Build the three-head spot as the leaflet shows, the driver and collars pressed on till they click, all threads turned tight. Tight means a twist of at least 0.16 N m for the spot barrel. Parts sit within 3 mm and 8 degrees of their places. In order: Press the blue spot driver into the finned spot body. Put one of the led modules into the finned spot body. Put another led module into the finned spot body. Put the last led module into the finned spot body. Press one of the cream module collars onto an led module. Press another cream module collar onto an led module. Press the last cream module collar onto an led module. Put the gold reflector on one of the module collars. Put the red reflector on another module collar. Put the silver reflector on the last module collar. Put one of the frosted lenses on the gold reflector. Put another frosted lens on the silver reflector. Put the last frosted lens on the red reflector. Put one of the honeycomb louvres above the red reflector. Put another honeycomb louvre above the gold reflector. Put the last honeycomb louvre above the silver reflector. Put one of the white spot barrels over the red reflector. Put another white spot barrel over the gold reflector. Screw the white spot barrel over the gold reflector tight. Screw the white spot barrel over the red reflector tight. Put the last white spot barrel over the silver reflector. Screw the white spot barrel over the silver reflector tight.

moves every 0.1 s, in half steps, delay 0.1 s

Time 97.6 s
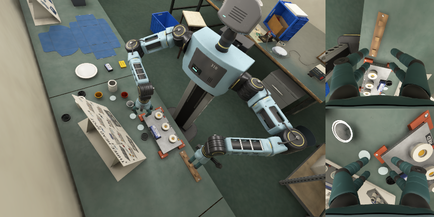C557 R508712375500600500599499485047t518469631i519532631m481531631r481469631e490658450 L585696302500600500431500427046t519531631i519469631m481468631r481531631e660629309

R373506556
R373506559
R373506559
R375504557
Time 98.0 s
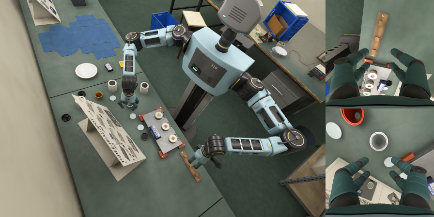C557 R486713384501600500599499485047t518469631i519532631m481531631r481469631e488654461 L585696302500600500431500427046t519531631i519469631m481468631r481531631e660629309

R375504557
R375504555
R373504556
R377504555
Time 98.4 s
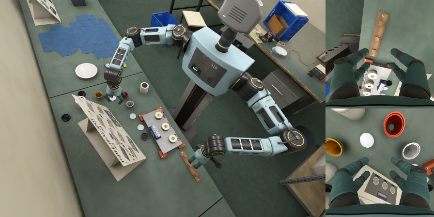C557 R468714393501600500599499485047t518469631i519532631m481531631r481469631e488651467 L585696303500600500431500427046t519531631i519469631m481468631r481531631e660629309

R385504553
R402504545
R423504536
R452504522
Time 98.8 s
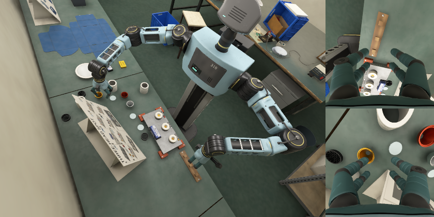C557 R445715403501600500599499485047t518469631i519532631m481531631r481469631e487650466 L585696303500600500431500428046t519531631i519469631m481468631r481531631e660629309

R477502511
R493500504
hold
hold
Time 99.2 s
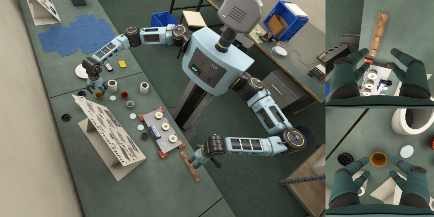C557 R439716405500600500599500485047t518469631i519532631m481531631r481469631e487649464 L585696303500600500431500428046t519531631i519469631m481468631r481531631e660629309

hold
hold
hold
R504498499
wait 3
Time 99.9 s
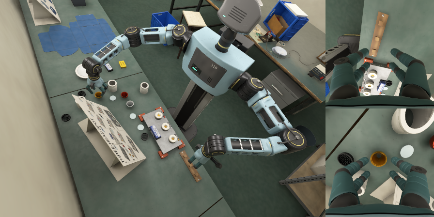C557 R439716405500600500599500485047t518469631i519532631m481531631r481469631e487649464 L585696303500600500431500428046t519531631i519469631m481468631r481531631e660629309

hold
R500520506
R497542508
R497556508
R500552506
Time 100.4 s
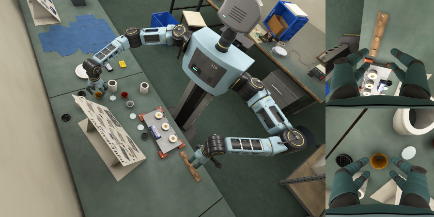C557 R438720406500600500599500485047t518469631i519532631m481531631r481469631e487650464 L585696303500600500431500428046t519531631i519469631m481468631r481531631e660629309

R500534503
hold
hold
hold
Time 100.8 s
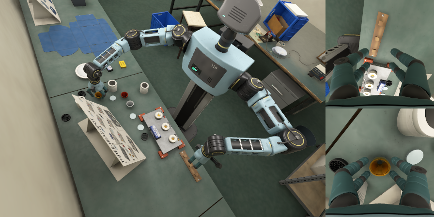C557 R438725406500600500599500485047t518469631i519532631m481531631r481469631e488653462 L585696303500600500431500428046t519531631i519469631m481468631r481531631e660629309

hold
Rt500511501i500489501m500488500r500511501
hold
Rt500511500i500488500m500488500r500512500
Rt500502499i500497499m500496499r500503499
